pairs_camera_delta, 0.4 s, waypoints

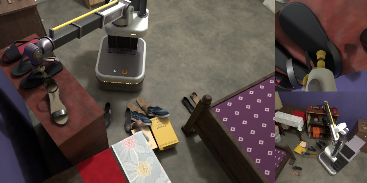R -522 -95 1306, -6 52 85, 45 78 -44, 0. Camera 2079, 6 -52 -85

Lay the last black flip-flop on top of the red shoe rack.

position x=+1 y=-8 z=-14 rotation rx=+0.0 ry=+0.1 rz=+0.0 grip=+40
